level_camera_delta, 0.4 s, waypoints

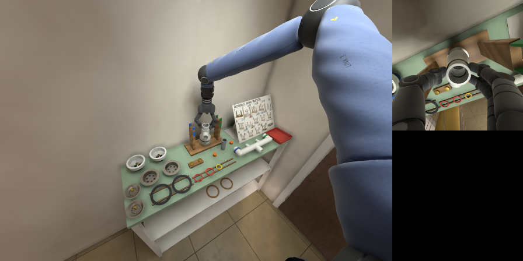R 64 536 732, 0 100 0, 100 0 3, 43, tips 0 -33 176, 15 32 178, -15 33 178. Base. Head -8 38. Camera 716, 0 62 78, 100 0 0

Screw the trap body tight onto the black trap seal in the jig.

R500499501500596500485t500512497i500489498m500488498 B500500500 E501500
